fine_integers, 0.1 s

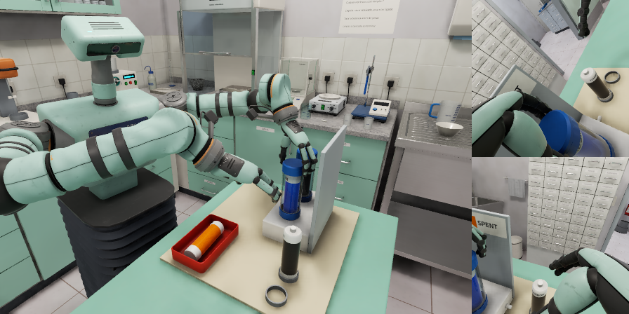R 608 26 238, -4 60 -80, 100 7 0, 79, tips 12 -7 104, 17 85 105, 3 85 105. L 594 202 215, -1 0 -100, -98 21 1, 65, tips 13 0 105, 18 -78 105, 3 -78 105. Base. Camera 903 -377 536, -60 68 -42, 75 66 0
60760,2590,23768,-17826,-19037,-5969,7933,1240,-669,10440,1744,8536,10549,298,8512,10547,59384,20202,21550,19749,-24420,-108,6550,1297,-18,10462,1760,-7833,10541,329,-7823,10524,0,0,0

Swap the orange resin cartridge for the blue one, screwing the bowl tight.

60786,2554,23769,-17827,-19031,-5979,7906,1246,-668,10458,1737,8531,10553,304,8534,10545,59446,20136,21583,24895,-19062,-40,6600,1290,42,10461,1757,-7854,10538,333,-7756,10523,-4,18,3
